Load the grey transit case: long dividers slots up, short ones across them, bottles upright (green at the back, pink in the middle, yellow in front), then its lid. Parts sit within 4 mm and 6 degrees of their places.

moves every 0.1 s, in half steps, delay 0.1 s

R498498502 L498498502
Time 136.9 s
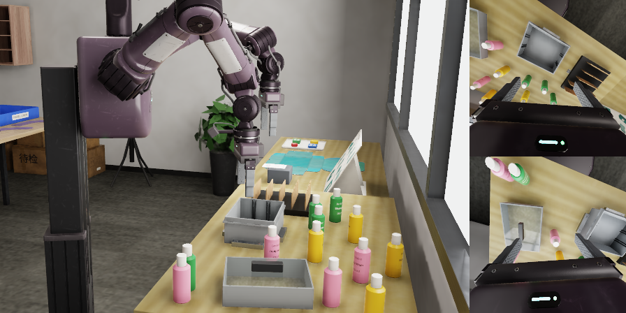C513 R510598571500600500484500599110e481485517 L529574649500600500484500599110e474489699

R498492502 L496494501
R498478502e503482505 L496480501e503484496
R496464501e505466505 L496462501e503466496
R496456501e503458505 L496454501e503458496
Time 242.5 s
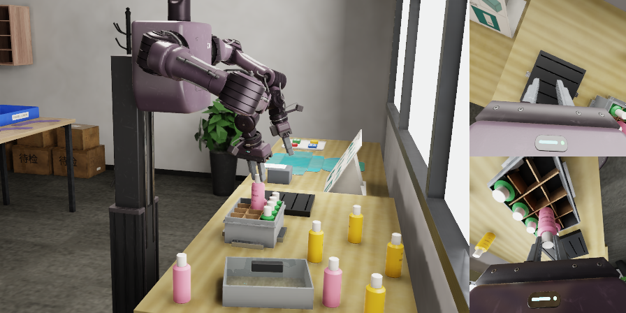C513 R523614648521594526421500561023e505533557 L556608726534594502509499400035e494515782

R496558497e490526500
R496554497
R496540497
R496528499500500500512
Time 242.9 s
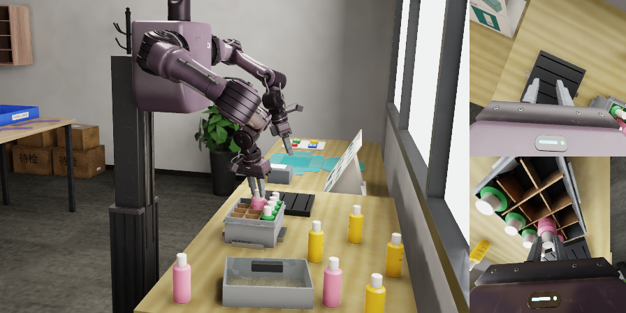C513 R523627648521594526421501561023e503539557 L556608726534594502509499400035e494515782

R498518500
R498510500
R498504498
hold
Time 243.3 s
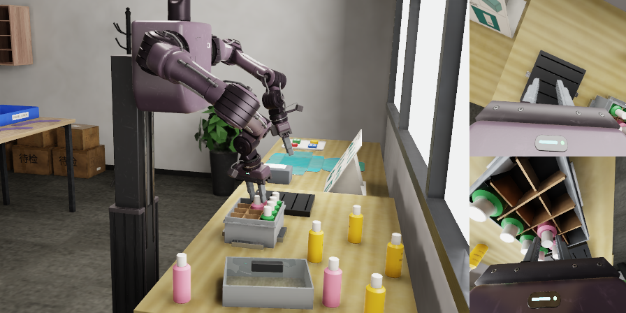C513 R523631648521594526421501561035e502541558 L556608726534594502509499400035e494514782

hold
hold
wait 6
R496480497
R499460494500500500507
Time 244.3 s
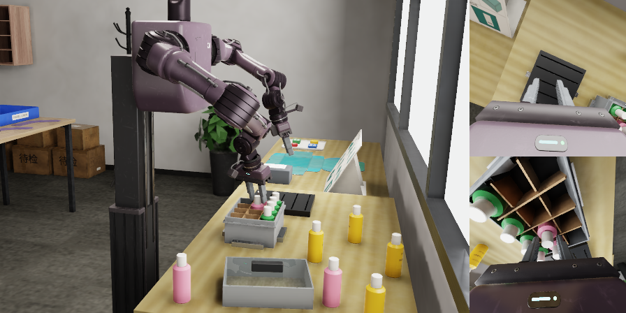C513 R523630648521594526421500562035e502541558 L556608726534594502509499400035e494514782

R503454482500498500500
R508458465
R519470436e472462448
R528484411e454460435
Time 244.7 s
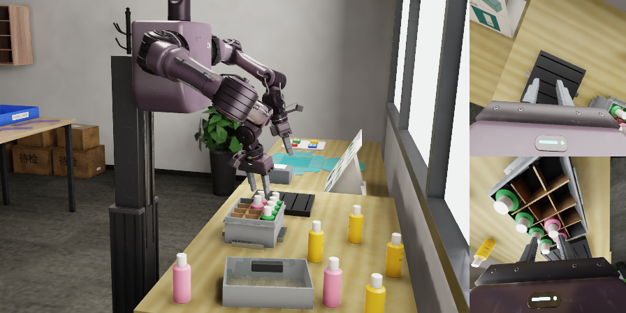C513 R525621643521594526421500561042e501536553 L556608726534594502509499400035e494514782

R530494400502498500500e444462437
R530498400e441470445
R532498400500498498500e443476455
R534498400
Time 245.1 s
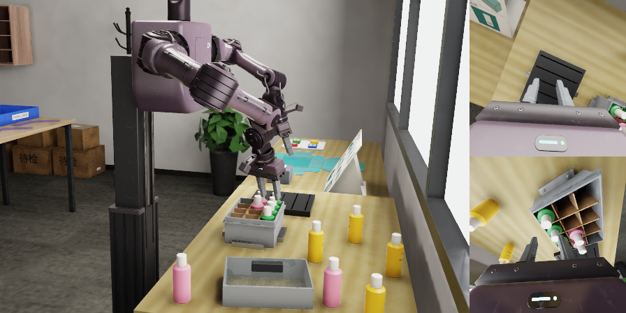C513 R532620621520594527420500560042e489528540 L556608725534594502509499400035e494514782

R534500400500498500500
R532500400500498500500
R532500400500498500500
R532500400498498500500
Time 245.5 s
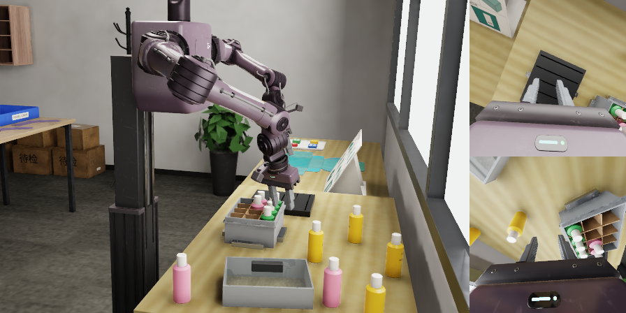C513 R540620598520594528419500559042e477524532 L556608726534594502509499400035e493515782

R532498400498498500500e483484491
R532498400500498500500e491484494
R534498400e498488498
R531500402500498500500
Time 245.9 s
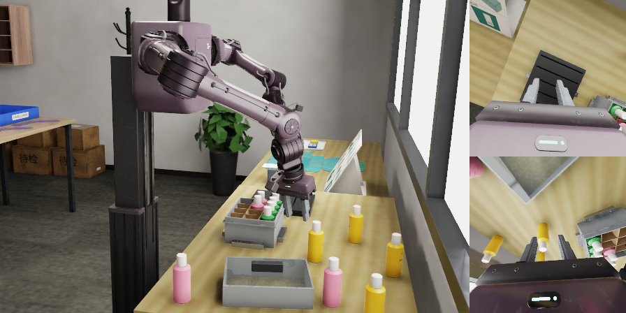C513 R547620576520594528418500557042e472521530 L556608725534594502509499400035e493515782

R531500402
R532500400
R531500402498498498500
R531502402
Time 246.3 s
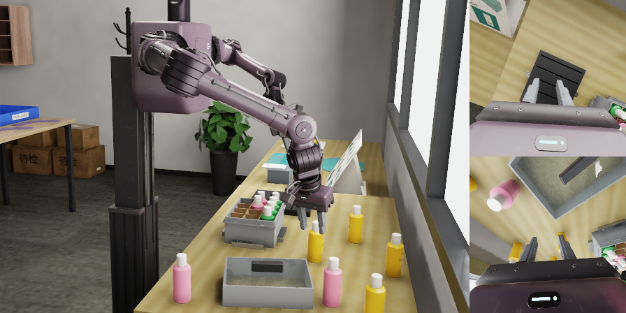C513 R555620553519594528417500556042e473520530 L556608725534594502509499400035e493515782

R531504406500498500500
R527506413
R521510437
R511510461498500500500
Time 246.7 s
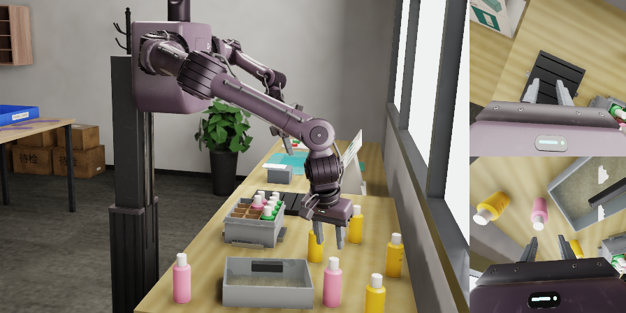C513 R562621533519594529416500555042e482521534 L556608725534594502509499400035e493515782

R503506482
hold
hold
hold
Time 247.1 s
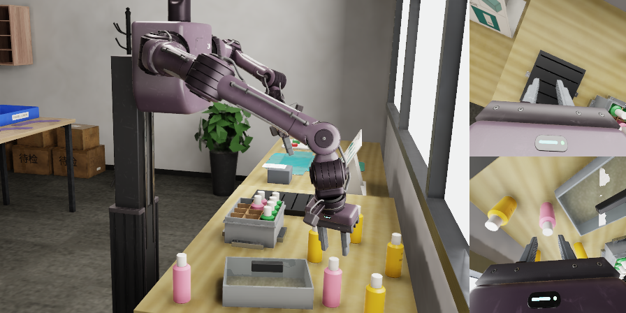C513 R563623530519594528416500555042e486523537 L556608725534594502509499400035e493515783

hold
hold
hold
hold
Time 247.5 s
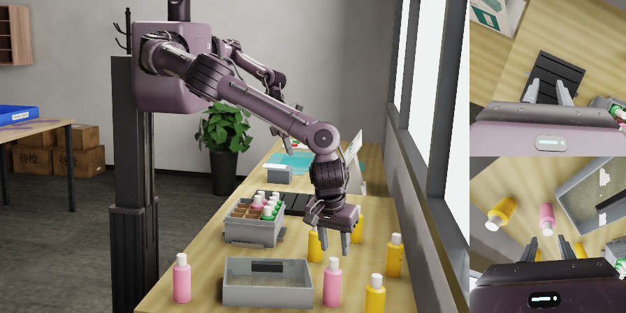C513 R563623530519594528416501555042e486523537 L556608725534594502509499400035e493515782

R495498503
hold
R498498502
hold
R498506502
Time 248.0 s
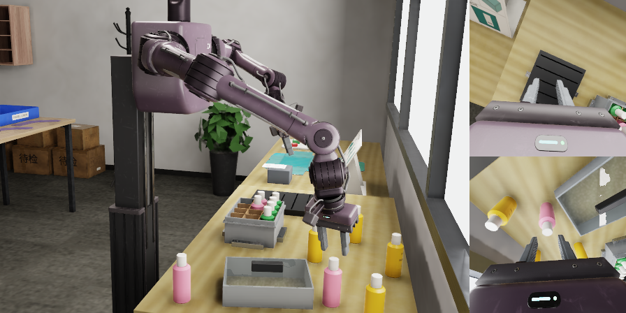C513 R563623530519594528416501555042e486523537 L556608725534594502509499400035e493515782

R498518502502500500500
R498526502
R498530502
R496528501500500500478
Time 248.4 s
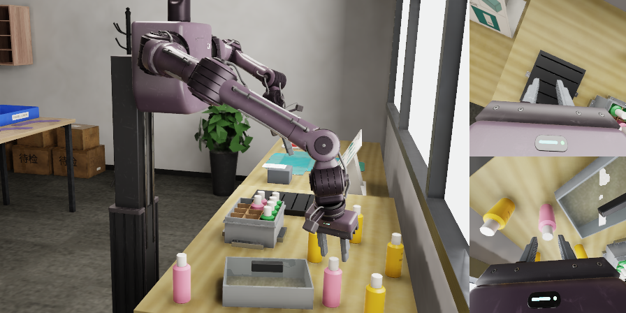C513 R563628530519594529416500555042e488526539 L556608725534594502509499400035e493515782

R496522501
R498512502
R498504502
hold
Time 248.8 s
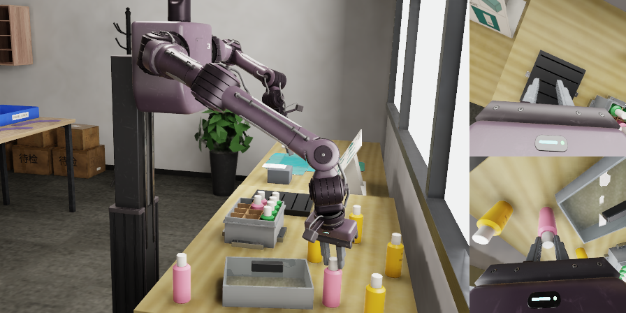C513 R563632530519594529416500555023e489528540 L556608725534594502509499400035e493515782

hold
hold
R496500501500500500495
hold
hold
